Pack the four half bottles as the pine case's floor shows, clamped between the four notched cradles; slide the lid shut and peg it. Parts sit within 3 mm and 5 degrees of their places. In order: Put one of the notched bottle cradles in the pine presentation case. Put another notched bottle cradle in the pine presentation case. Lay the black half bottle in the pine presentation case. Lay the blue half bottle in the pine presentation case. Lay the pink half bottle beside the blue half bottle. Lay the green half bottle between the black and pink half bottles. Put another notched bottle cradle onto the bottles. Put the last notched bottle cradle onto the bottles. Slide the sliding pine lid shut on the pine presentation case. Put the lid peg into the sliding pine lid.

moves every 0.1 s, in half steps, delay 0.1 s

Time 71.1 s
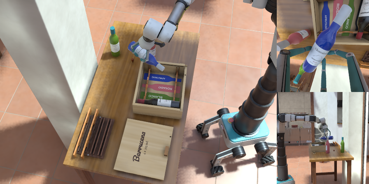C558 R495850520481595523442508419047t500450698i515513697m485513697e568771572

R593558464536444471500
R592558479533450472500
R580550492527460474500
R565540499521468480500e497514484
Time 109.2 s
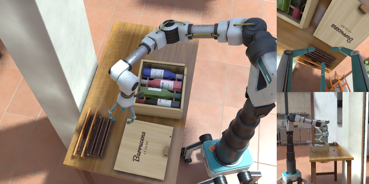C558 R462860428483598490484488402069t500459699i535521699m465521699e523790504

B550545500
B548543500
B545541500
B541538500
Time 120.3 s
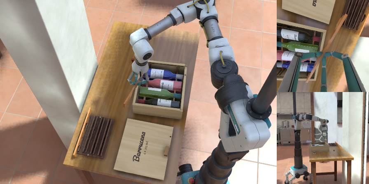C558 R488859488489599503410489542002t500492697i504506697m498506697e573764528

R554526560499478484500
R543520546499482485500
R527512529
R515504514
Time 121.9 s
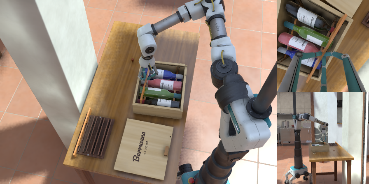C558 R498869499497600499403497522002t500492697i504506697m498506697e578763529

R501512497500490500500
R501516497
R501518497
R501516497
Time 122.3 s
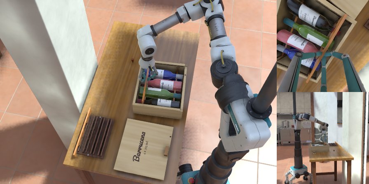C558 R498872499497600499402498518002t500492697i504506697m498506697e577763529

R501514497
hold
hold
hold
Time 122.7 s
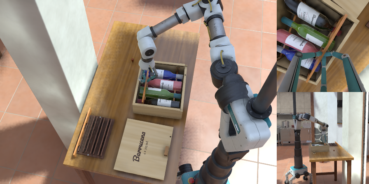C558 R498874499497600499402498518002t500492697i504506697m498506697e576763529

hold
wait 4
R501496496
hold
hold
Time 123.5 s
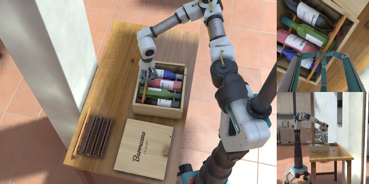C558 R498874499497600499402498518002t500492697i504506697m498506697e576763528

hold
hold
hold
R504504499
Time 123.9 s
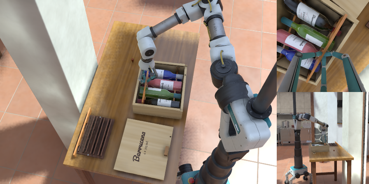C558 R498874499497600499402497518002t500492697i504506697m498506697e575763529

R504510499501500502500
R504520499
R504526499
R504528499
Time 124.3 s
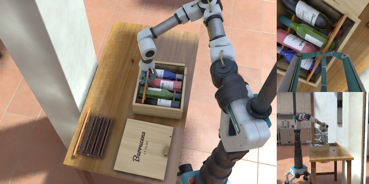C558 R498877499497600499402497518002t500492697i504506697m498506697e575763528

R502526499
R501520497
R501514497
hold
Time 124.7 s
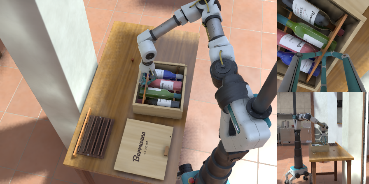C558 R498881499497600499402497518002t500492697i504506697m498506697e573764528

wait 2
Rt500530486i467478479m534477478
Rt500510496i488492494m512491494
Rt500499500i500500501m499500500
Rt500499500i501500500m499500500
Rt500499500i501500500m499500500
Rt500499500i501500500m499500500
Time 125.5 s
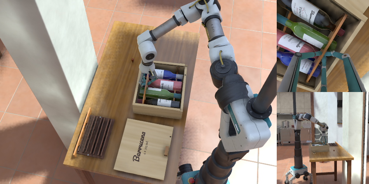C558 R498882499497600499402497518008t500489698i506508698m495508698e572764528

Rt500497500i503501500m498501500
Ri503501499m498501499
Rm498501499
Rt500501500i501500500m499500500
R501494497t500500501i502500501m496501501
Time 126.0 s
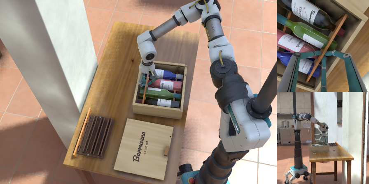C558 R498882499497600499402497518013t500487698i509509697m493509697e572764528

R501480497t500498501i504500502m494500502e513502502
R499460496501502502500t500497501m494500501e517502500
R487444492501508504500t500497501i503500501e517502500
R465438484502516506500t500496501i504501501m496500501
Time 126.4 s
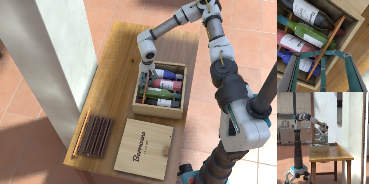C558 R498877499496600500402496519019t500484699i513509699m486509699e575764528

R433448472501528510500
R404460461501540515500
R379472450500550519500
R369480445501556521500
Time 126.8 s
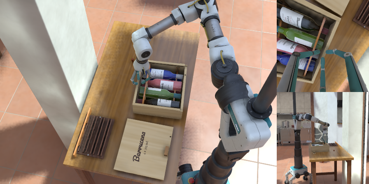C558 R484870494489599502408489538024t500481700i516510700m484509700e567765528

R363484441500560523500
R364486437497562522500
R365488434493564523500
R367488432491566522500
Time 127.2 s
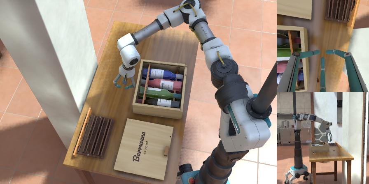C558 R461868485479598506428480566025t500481700i516510700m484509700e549769524

R372492430486568522500e391516455
R376494428484570520500e396514451
R385496425479572520500e401510447
R396500426477574519500e409518445
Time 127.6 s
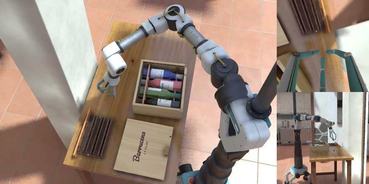C558 R439868474471595508461481590025t500481700i516510700m484509700e531772516

R409504426474576517500e420516447
R422508425471576514500e432522449
R437512427470576510500e436522448
R448514429468576507500
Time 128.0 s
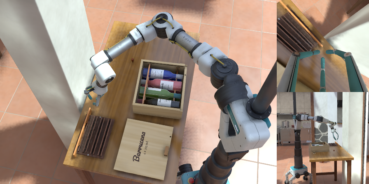C558 R425869462467594507503494600025t500481700i516510700m484509700e518774507

R460516431470576504500
R469516434471578502500
R477518438472578497500
R482518441473578495500
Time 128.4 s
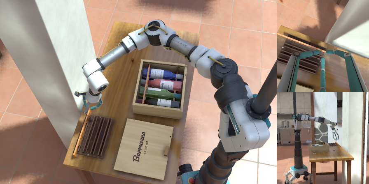C558 R419872451469595505545510589025t500481700i516510700m484509700e510778499

R484518442476578491500
R487518445477578489500
R486516448480578486500
R487514450482578485500
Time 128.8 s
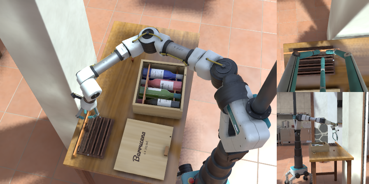C558 R416876442477597504579516559025t500481700i516510700m484509700e503782490

R484512455484578484500
R485512456486574484500
R484510461488570483500
R484508465490566482500
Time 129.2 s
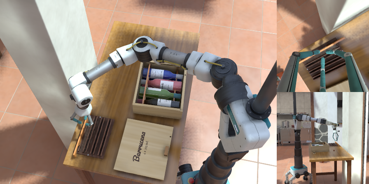C558 R414878435488599503597511520025t500481700i516510700m484509700e497785479

R485508469492560484500
R485506474493554486500
R488504477494546489500
R489502480495538491500
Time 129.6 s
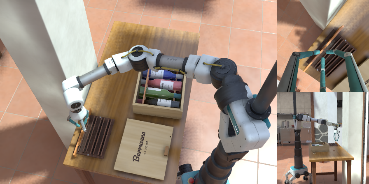C558 R412880431498600501599502488025t500481700i516510700m484509700e492787469

R495500487498524494500
hold
hold
hold
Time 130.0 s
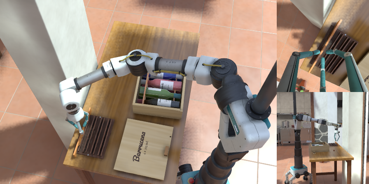C558 R411880429500600500597500478025t500481700i516510700m484509700e491788465

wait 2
R504506499
R504516499
R504528501
R504536499
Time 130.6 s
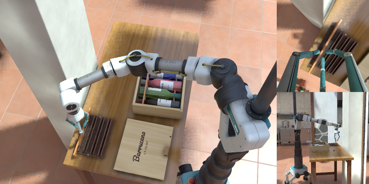C558 R411882429500600500597500478025t500481700i516510700m484509700e491789465

R504538499
R504536499
R504530499
R506522498
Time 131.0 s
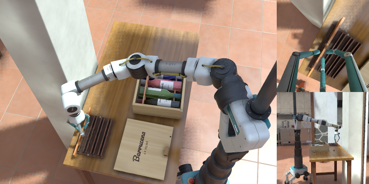C558 R411889429500600500597500478025t500481700i516510700m484509700e491792463

R504512499
hold
hold
Rt500504500i498498500m503498500
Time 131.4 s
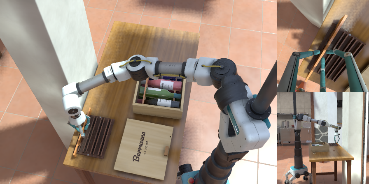C558 R411891429500600500598500478025t500481700i516510700m484509700e491793462

Rt500506500i496497500m505497500
Rt500506500i496497500m505497500
Rt500506500i495498500m505497500
Rt500506500i495498500m505497500
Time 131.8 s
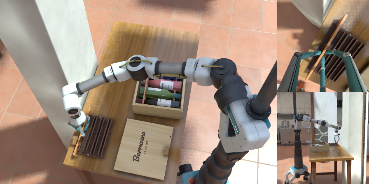C558 R411891429500600500598500478014t500487700i512507700m488507700e491793462

Rt500501500i495497500m506497500
Rt500500499i500499500m502498499
Rt500518492i482488491m519487490
Rt500535484i465478479m535478478
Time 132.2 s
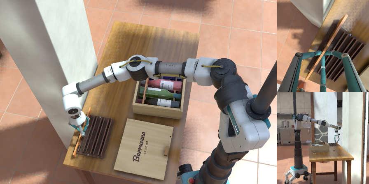C558 R411891429500600500598500478009t500487700i509506700m493506700e491793462

Rt500546476i454471467m545470467
Rt500544477i457471469
Rt500541478i456471468m545470467
hold
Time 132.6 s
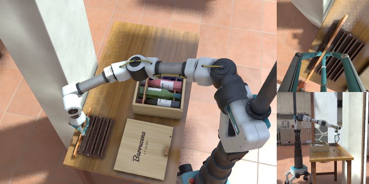C558 R411891429500600500597500478002t500492698i504506698m497506698e491793462

hold
hold
R504496499
hold
R504496501
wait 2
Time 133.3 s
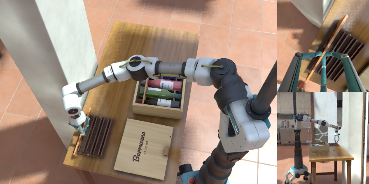C558 R411891429500600500597500478002t500492698i504506698m497506698e491793462

hold
R504478499
R503458497
R503428497
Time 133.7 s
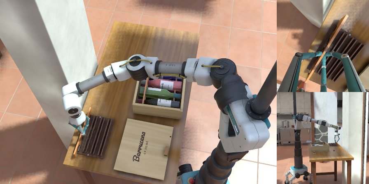C558 R411889429500600500597500478002t500492698i504506698m497506698e491792463

R506406498
R504388499t500540479
R504378499
R504386499
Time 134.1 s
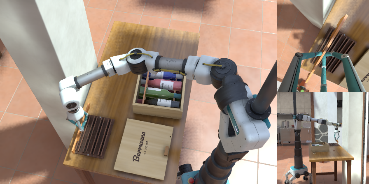C558 R411873429500600500597500478002t500492698i504506698m497506698e491784468

R504402499500500500500
R504434499
hold
hold
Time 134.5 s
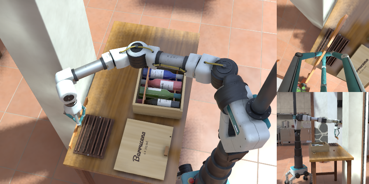C558 R411861429500600500597500478002t500492698i504506698m497506698e491779470

hold
R503496497
hold
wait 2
B496497500
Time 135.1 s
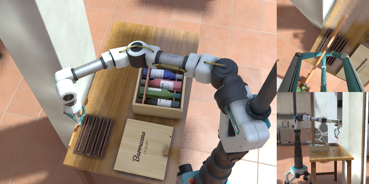C558 R411861429500600500597500478002t500492698i504506698m497506698e491779470

B489492500
B481486500
B474481500
B467476500
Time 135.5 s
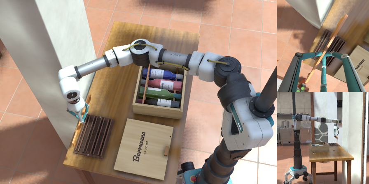C558 R418860436500600500597500478002t500492698i504506698m497506698e498779478

B461471500
B455468500
B451465500
B448463500
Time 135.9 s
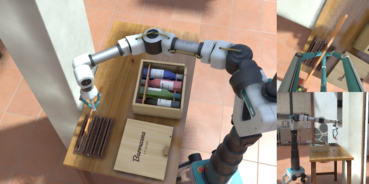C558 R434861454500600500597500478002t500492698i504506698m497506698e514779495

B447462500
B446461500
B445461500
B446462500
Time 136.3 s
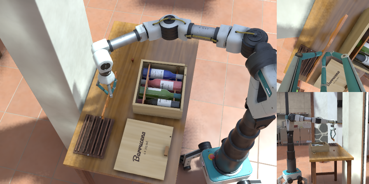C558 R454861475500600500598500478002t500492698i504506698m497506698e534779516

B449464500
B453466500
B458469500
B463473500
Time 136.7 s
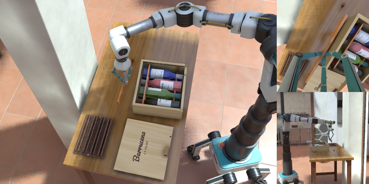C558 R472861494500600500598500478002t500492698i504506698m497506698e551779535

B469477500
B475482500
B483488500
B491494500
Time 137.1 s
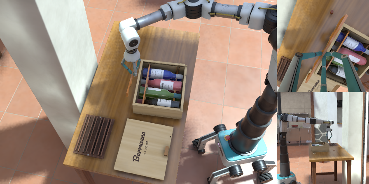C558 R482861505500600500598500478002t500492698i504506698m497506698e561779545

hold
hold
hold
hold
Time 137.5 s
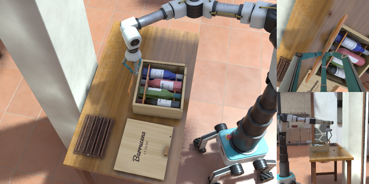C558 R482861504500600500598500478002t500492698i504506698m497506698e561779545

hold
hold
hold
hold
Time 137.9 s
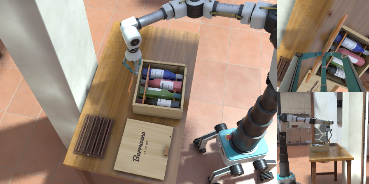C558 R482861505500600500598500478002t500492698i504506698m497506698e562779546

hold
R516494492501498504500
R529490486501494510500
R548484479504490518500
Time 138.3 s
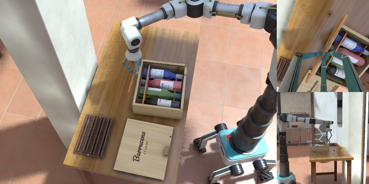C558 R483860504498600500598502479002t500492698i504506698m497506698e563778548

R562478472504488524500
R576472468502486529500
R586470466500486532500
R599470468498490532500
